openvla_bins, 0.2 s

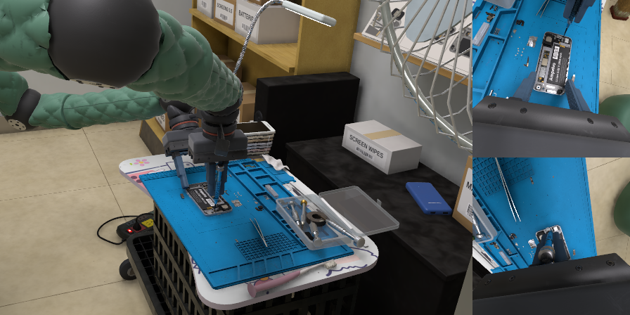R -42 64 1139, -6 90 43, -94 9 -32, 10. L -87 53 1257, 25 94 -22, -89 14 -43, 56. Base. Camera 618, 6 -90 -43

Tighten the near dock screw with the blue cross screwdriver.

128 125 127 128 128 129 1 128 128 128 128 128 128 131 128 128 128
